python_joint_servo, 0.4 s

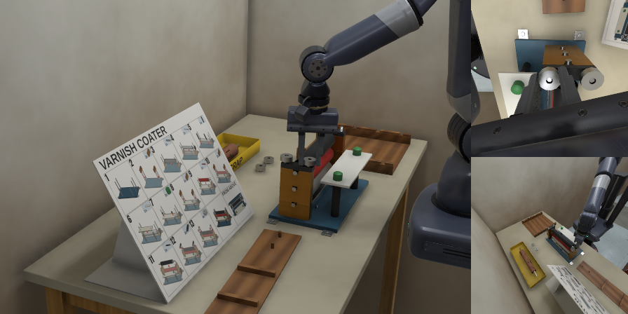R joints -23 21 100 0 59 96, 406 148 159, 1 0 -100, 95 30 0, 27. Torso joints 475. Base. Camera 14 1480 705, 37 -85 -37, -92 -40 2
arm.servo_j([-0.406, 0.358, 1.744, -0.007, 1.035, 1.672])
arm.gripper.move(0.027)
torso.move(0.475)
base.move(0.000, 0.000, 0.000)

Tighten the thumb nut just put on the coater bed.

arm.servo_j([-0.402, 0.356, 1.750, 0.003, 1.027, 2.640])
arm.gripper.move(0.000)
